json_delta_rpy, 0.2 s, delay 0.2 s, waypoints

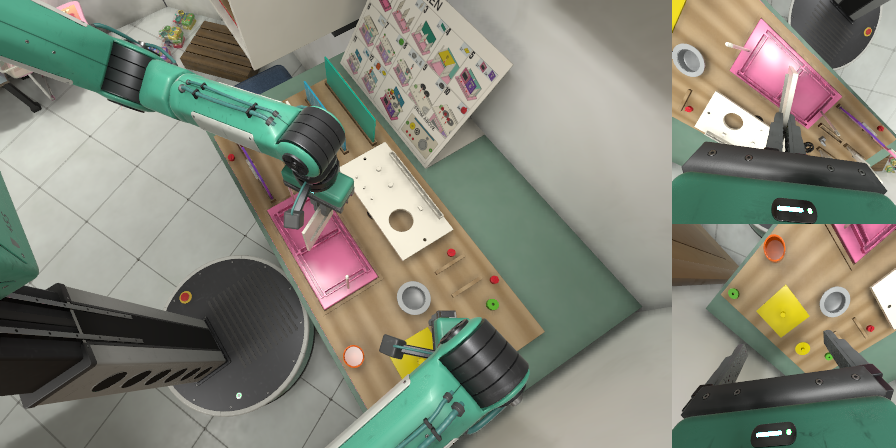R 426 -428 991, -1 0 -100, 59 81 0, 110. L 426 -96 1005, -3 0 -100, -42 91 1, 5. Base. Camera 320 -348 1620, 16 32 -93, 81 -58 -6

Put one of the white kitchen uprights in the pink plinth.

{"right": {"position": {"x": -0.4, "y": 0.1, "z": -0.1}}, "left": {"position": {"x": -7.1, "y": -58.6, "z": -0.5}, "rotation": {"roll": -0.5, "pitch": 0.5, "yaw": -15.6}, "grip": 0.00}, "base": {"forward": 0.5, "left": 0.3, "turn_left": 0.1}}
